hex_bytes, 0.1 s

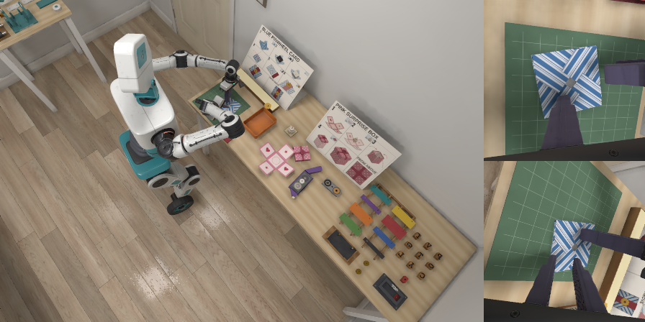R -30 1579 964, 35 82 45, 49 -57 66, 28. L -20 1616 1052, -12 98 -17, -58 -21 -79, 0. Base. Camera 1634, 4 93 38, 100 -4 0

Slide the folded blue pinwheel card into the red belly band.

7F780C7E880C803805C7F800800800800800800FFC800800800
